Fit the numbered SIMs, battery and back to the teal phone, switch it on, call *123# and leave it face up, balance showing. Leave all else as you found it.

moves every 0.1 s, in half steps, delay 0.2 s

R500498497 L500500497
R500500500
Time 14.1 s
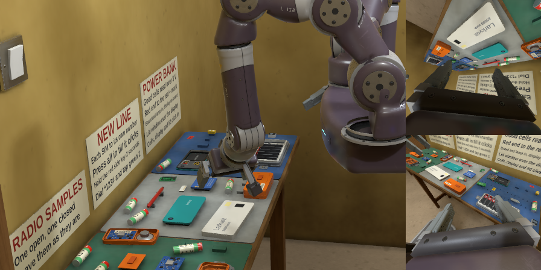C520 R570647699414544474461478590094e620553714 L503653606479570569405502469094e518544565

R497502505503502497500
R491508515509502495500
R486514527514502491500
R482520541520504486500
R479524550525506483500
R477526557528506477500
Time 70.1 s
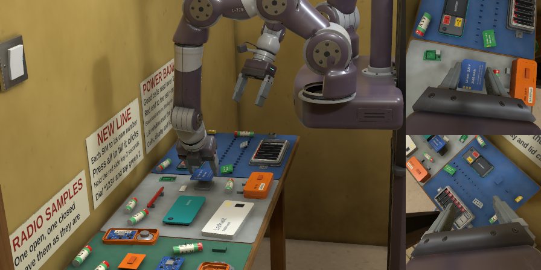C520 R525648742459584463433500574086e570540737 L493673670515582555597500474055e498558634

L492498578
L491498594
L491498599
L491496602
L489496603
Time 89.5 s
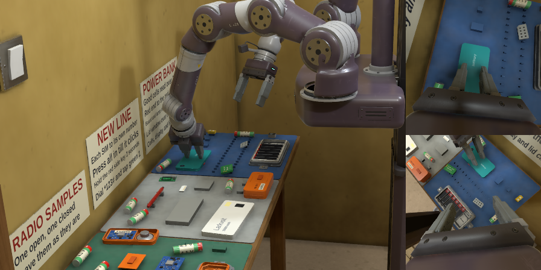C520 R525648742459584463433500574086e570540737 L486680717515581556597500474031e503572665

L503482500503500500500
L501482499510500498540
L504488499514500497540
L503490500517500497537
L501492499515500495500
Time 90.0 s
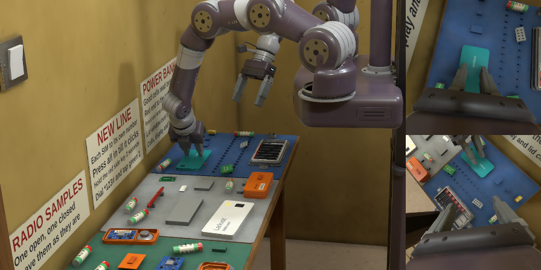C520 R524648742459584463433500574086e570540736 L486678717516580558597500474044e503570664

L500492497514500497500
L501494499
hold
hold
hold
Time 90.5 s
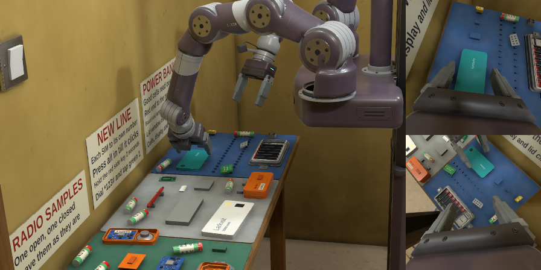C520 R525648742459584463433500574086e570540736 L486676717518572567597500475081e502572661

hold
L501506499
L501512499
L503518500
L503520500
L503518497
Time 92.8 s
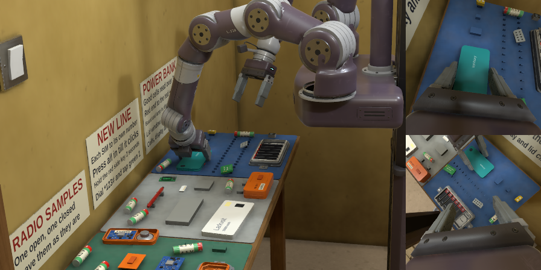C520 R525648742459584463433500574086e570540736 L486681718518572567597500474072e501577662

R498498490493516487500 L503474497500498497500
R498498487488522480500 L503466497500494494500
R498500484484530476500 L508466494500486486500
R497498483482536472500 L511464491498478476500
R497498483482536472500 L515470487497468469500
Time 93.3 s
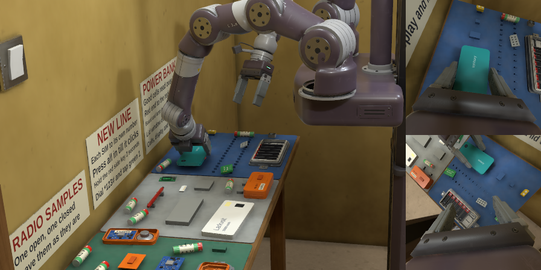C520 R524648740464585462445513582086e567538738 L486676717518572567597497478072e502573661

R497498483482536472500 L517476486496462463500
R495498482481538471500 L518482484496458458500
R495498482481538471500 L518482484496456458500
R495498482481536471500 L518482484496456458500
R497498480481536471500 L519482483496458458500
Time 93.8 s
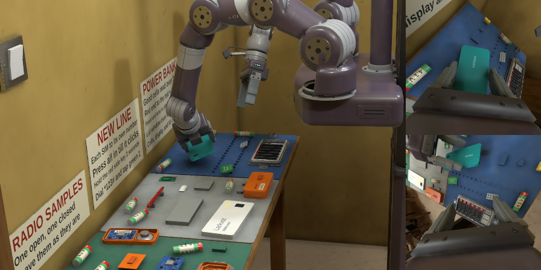C520 R522648736473587458482538591086e560536740 L490670714517568571593465511072e502566659

R497496480482536472500 L519482483495458456500
R495496482482538472500 L518482484495456456500
R495496482480538472500 L518482484496456458500
R495498482480536472500 L519482483496458458500
R494498480481536471500 L518482484496458458500
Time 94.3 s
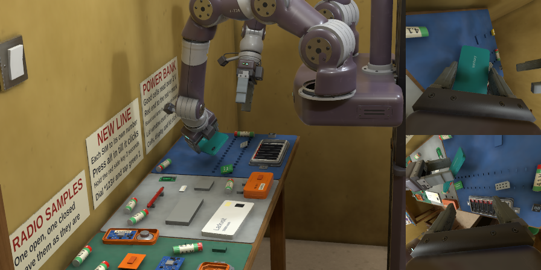C520 R521648732480585451524553582086e554535742 L495666710514566574561435546072e503561657

R494496480481536471500 L518484484495458459500
R494496480482538472500 L517484483496458458500
R494496480482538472500 L517482483496456458500
R494496480481536471500 L517482483496456458500
R494496480480536472500 L519484483496458458500
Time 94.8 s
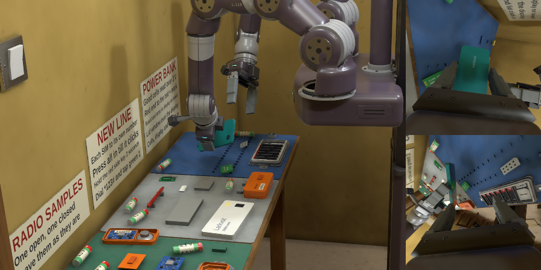C520 R519648727484580442562554557086e549537745 L499661706509564576511423563072e504556655

R493496482482536472500 L518484484496458458500
R493496482482536472500 L518484484495458456500
R493496482482538472500 L517482483495458456500
R493496482480538472500 L518484481496456458500
R493496482481536473500 L518484481496456458500
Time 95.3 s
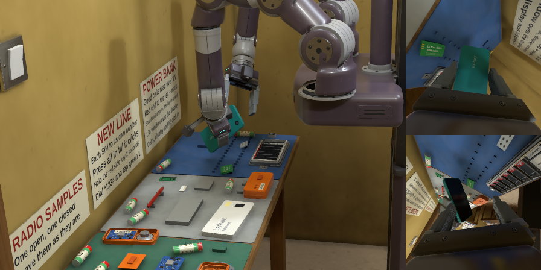C520 R517647723483573434589540523086e545539747 L503658702504566575456433560072e506551654

R493496479484532476500 L519484483496458458500
R494496475487526479500 L518484484495458459500
R495496470490520485500 L519484483495458459500
R495496465494512492500 L518486484496462463500
R495496462 L514488486498468468500
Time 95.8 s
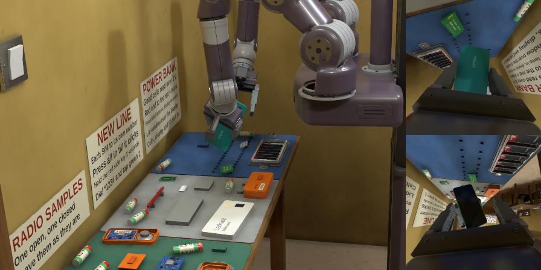C520 R514647717479567429597520490086e542542748 L507654697499569573415461536072e508545654

R496498463499502499500 L510490490498478476500
R497498469 L507492493498486484500
R500498477 L504496496
R501496484 L503498497501498499500
hold
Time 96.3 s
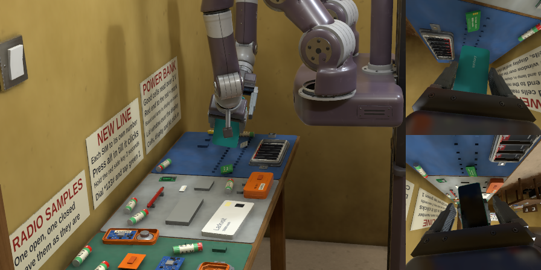C520 R513646708478566428598517486086e538541743 L510651695498571571403482515072e510541653

R501498496
L501498499500500500500
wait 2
R500498494
R498496490501500501500
R495496482e487494490 Le501500499
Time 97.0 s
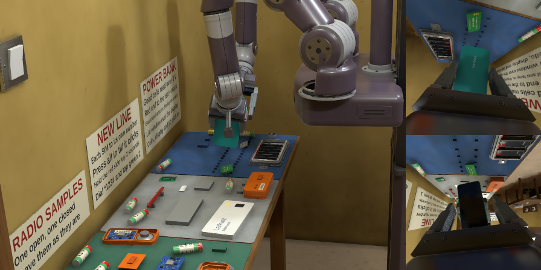C520 R513646707478566428597517486086e538541742 L510652695498571571403483515072e510541653

R492494476500500503500e486494486
R491494472500500503500e486496483 Le503500497
R491494475500500503500e490496482
R494494480e488496486 Le503500497
R497496486501500501500e494498492
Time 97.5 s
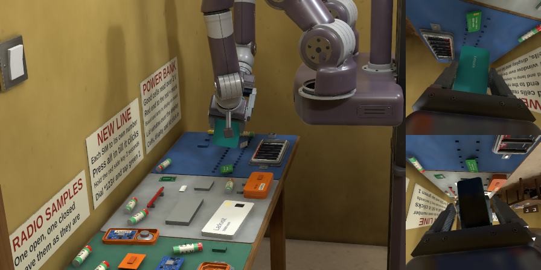C520 R511645702477566429597519486086e536540739 L510652695498571571403483515072e510542653

Re493498496 Le494498506
R501498496
hold
R501498499499500501479
hold
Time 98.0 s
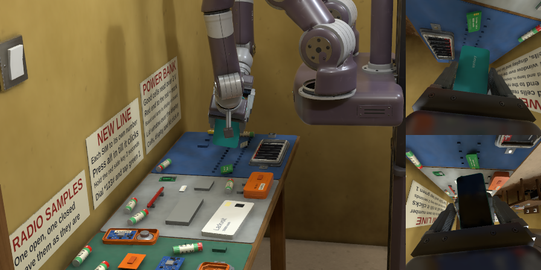C520 R510645699476566429597520486086e534539736 L510652695498571571403483515072e510541653

hold
hold
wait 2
L503498500500500500514
hold
L503498497
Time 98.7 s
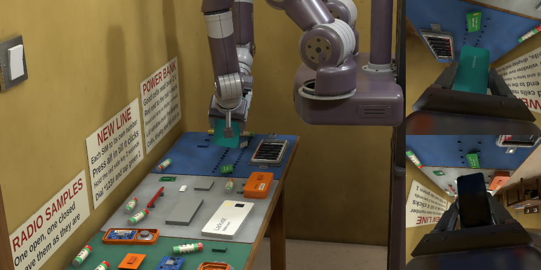C520 R509645699476566429597520486072e534539737 L510652695498571571403483515072e510541653

hold
hold
hold
L501498493
L500498486
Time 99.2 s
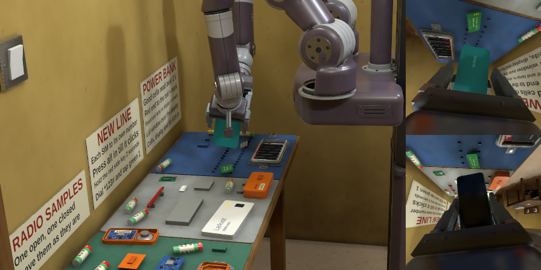C520 R509645699476566429597520486072e534539737 L510652695498571571403483515086e510541653

R500500500501496504500 L498498473
R497502503504490510500 L496498463500502503500
R493506504505482518500 L495498453497508509500
R492510506508474527500 L492498448495516514500
R487514510511468532500 L492500448493528521500
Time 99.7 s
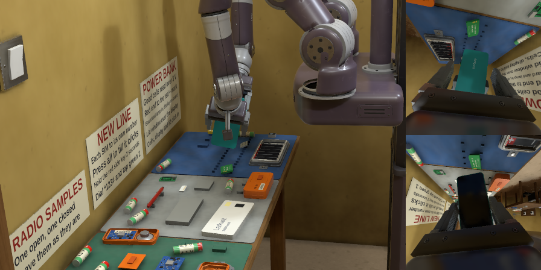C520 R509645700477566429596525491072e533539737 L509651689498571571403481516086e509541649

R485516510511464538500 L491498449492536528500
R483516512511460541500 L491498449491542536500
R485516513512460542500 L491500449489546540500
R485516513514460541500 L489500451488546541500
R485516513514460541500 L489498451487546540500
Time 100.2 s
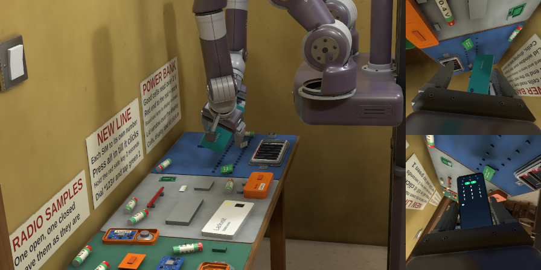C520 R505650703479566428581553525072e531545739 L506651675501575566419461545086e506539637

R483516512512460542500 L489498451488546538500
R483516512512460542500 L489498451488546538500
R483518512511460541500 L488498452488546538500
R485518513512460539500 L488498452488546538500
R485518513514460541500 L488498452487546540500
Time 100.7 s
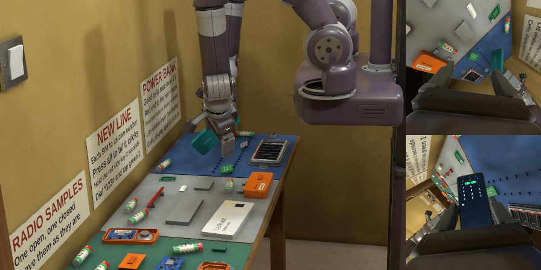C520 R500655706481567428541572556072e530550740 L503651663499581558463445575086e509535628

R483516514512462542500 L489498451487546540500
R485516513512460542500 L488496452488546538500
R483516514512460542500 L486496451489548540500
R483518514512460539500 L486498451488548538500
R483518514511460541500 L488498452488546538500
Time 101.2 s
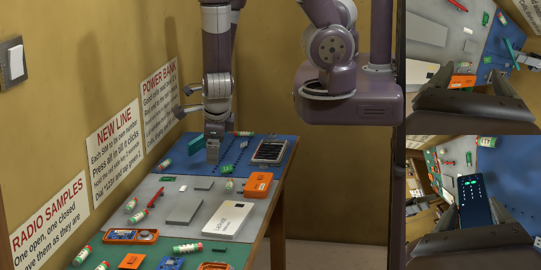C520 R495660710483568429489570570072e528556741 L499650650493585552518450585086e513532621

R483516512512460542500 L486496454488546538500
R483516512512462542500 L486496454488546538500
R485516513512460542500 L488496452488546538500
R483516514512460542500 L489496454488546538500e515504470
R483516514514460541500 L489496459489540534500
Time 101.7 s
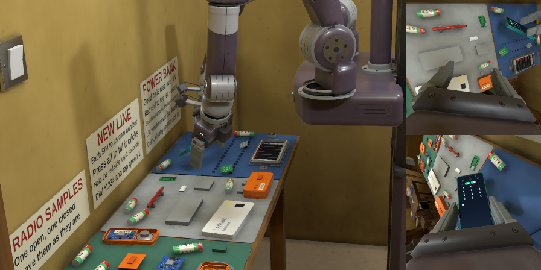C520 R490665713483570430441549564072e527562742 L495650638483586548566473570086e519532613

R483518514512460539500 L491496466492534528500
R482518513511462538500 L494496475493526521500
R483520512509466537500 L498498484495516514500
R487524510509472531500 L500498492497508506500
R492528509508478524500
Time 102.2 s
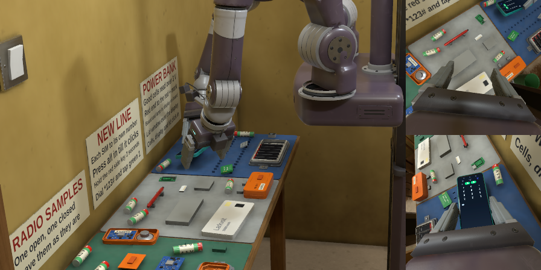C520 R485670717483572432409516539072e526569742 L492649629476584549589499546086e523533606

R497530506503488514500
R500528503502494507500
R501520501
R501512499
R501506499
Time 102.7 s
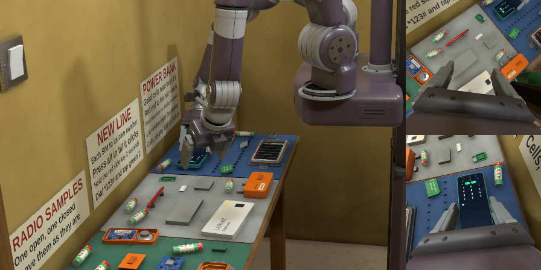C520 R483678718482572433403500526072e525577743 L492649628476584549590500544086e523534605

R503502500
R503502500
hold
hold
hold
L501498501
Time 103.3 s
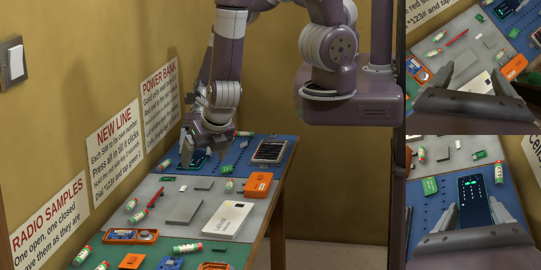C520 R483680718481572433403499526072e525579743 L492649628476584549590500545086e523534605

L501498504
hold
hold
hold
R501498501500500500500
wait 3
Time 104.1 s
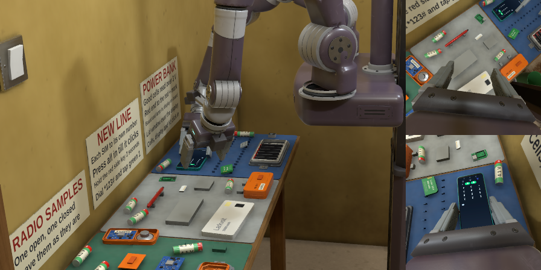C520 R483680719481572433403499525072e525579743 L492649628476584549590500545086e523534606

R501498499500500500510
R501498499500500500508
hold
hold
hold
R503490500
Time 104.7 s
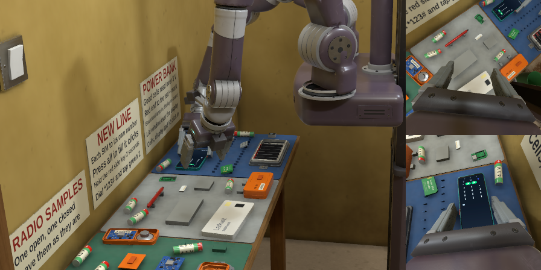C520 R483680718482572433403499525080e525578743 L492649628476584549590500545086e523533606

R503478500499502499500
R503476500
R503482500
R501488496500504497500
R496490490501510496460
R490492485503518491460
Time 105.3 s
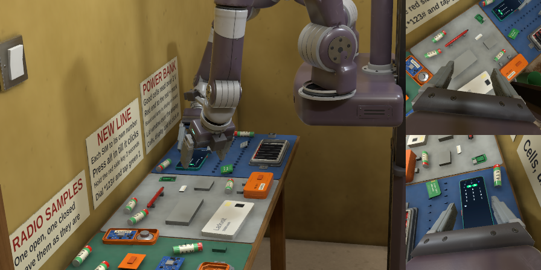C520 R483676718481572433404500526080e525575743 L492649628476584549590500545086e523533606

R488496480503526489460
R487496476503532486460
R485496475503534486461
R485496475503534486500
R485498475503534486500
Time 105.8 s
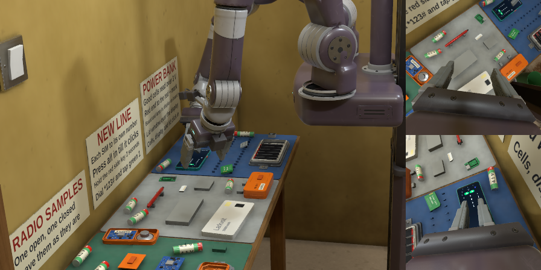C520 R480674714476575438410507544008e525571739 L492649628476584549590500545086e523533606

R485498475503532486500
R484496476504532487500
R488500480503530489500
R491502483501524490500
R494504489501516493500
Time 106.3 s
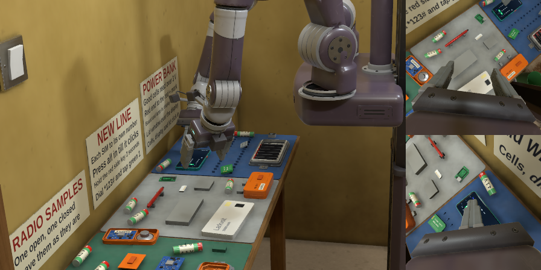C520 R476674707468580448429516569000e524566730 L492649628476584549590500545086e523533606

R497504494
R501504499501502499500
hold
hold
hold
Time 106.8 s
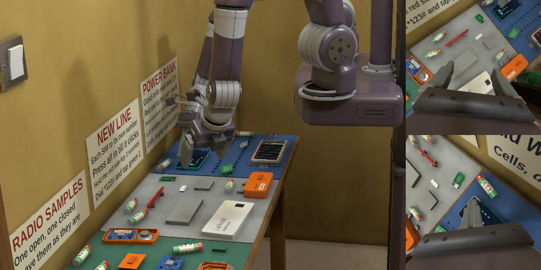C520 R474675705466582454440519578000e523566726 L492649628476584549590500545086e523533606

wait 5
R501502501499502501500
R501506501
R501512501
R500514500
R501510501
R503502500
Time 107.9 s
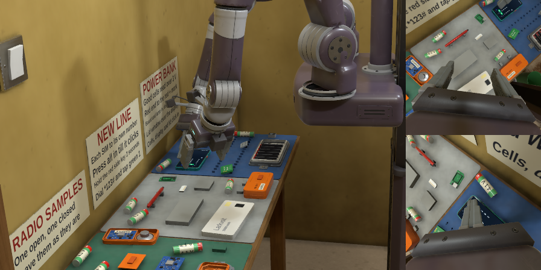C520 R474677705466582454441520578000e523568726 L492649628476584549590500545086e523533606

R503492500
R504484504
R509486528
R514494549
R511506538
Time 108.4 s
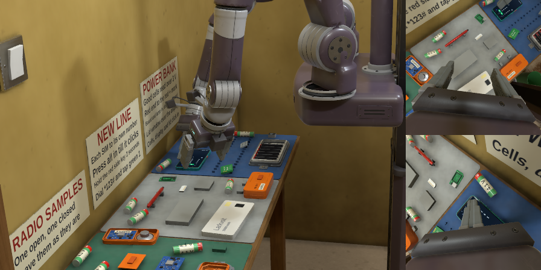C520 R474677705466582454441519578000e523567727 L492649628476584549590500545086e523534606

R507516515
R503512503
R501502499
R501492499
R504484499
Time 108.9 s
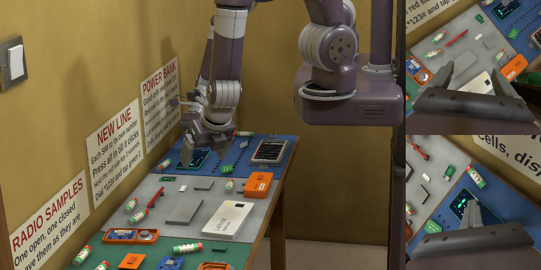C520 R476678712466582453441520578000e524569732 L492649628476584549589500545086e523533606

R518486495
R534494491
R528506494
R511516497
R503512500
